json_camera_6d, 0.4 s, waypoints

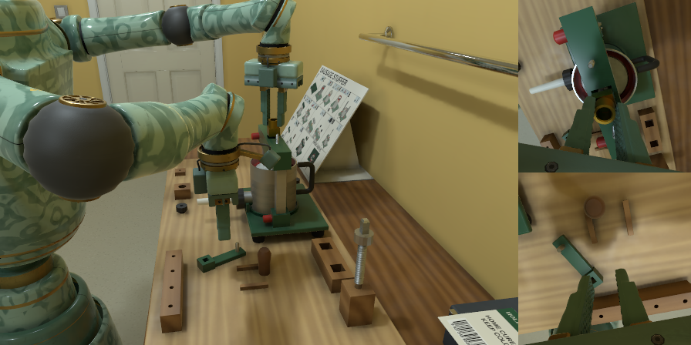R -63 98 715, 1 92 40, 16 39 -91, 25. L 31 -112 858, 1 91 41, 93 14 -34, 21. Base. Camera 485, -1 -92 -39
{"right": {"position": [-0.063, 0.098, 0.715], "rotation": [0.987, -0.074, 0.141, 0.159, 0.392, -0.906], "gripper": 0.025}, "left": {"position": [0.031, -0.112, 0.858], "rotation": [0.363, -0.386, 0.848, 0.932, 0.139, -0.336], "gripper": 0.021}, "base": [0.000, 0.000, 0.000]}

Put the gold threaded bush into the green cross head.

{"right": {"position": [-0.063, 0.098, 0.715], "rotation": [0.987, -0.074, 0.141, 0.159, 0.391, -0.907], "gripper": 0.025}, "left": {"position": [0.030, -0.105, 0.862], "rotation": [0.363, -0.375, 0.853, 0.932, 0.137, -0.337], "gripper": 0.000}, "base": [0.000, 0.000, 0.000]}
